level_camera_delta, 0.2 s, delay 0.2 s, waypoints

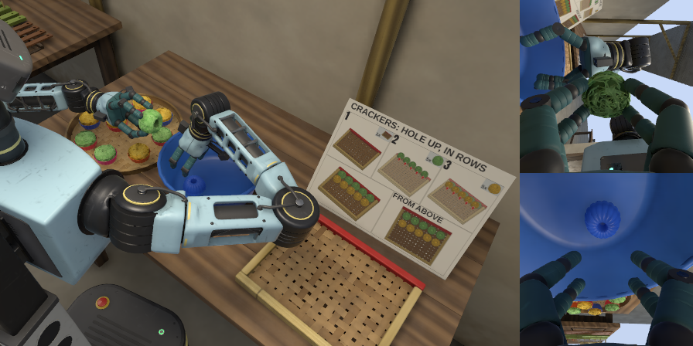R -140 791 727, -31 94 16, -46 0 -89, 54, tips 19 -35 131, 19 35 131, -19 35 131, -19 -35 131. L -238 677 751, 89 -8 -45, -7 -100 4, 38, tips 18 27 131, 19 -27 131, -19 -27 131, -19 27 131. Base. Camera 908, 5 75 66, 100 -6 0

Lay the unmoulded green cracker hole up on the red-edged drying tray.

R488459498518500536501t500500500i500500500m500500500r500500500 L500500500500500500485t500492498i501512497m501513496r501488497 B500500500
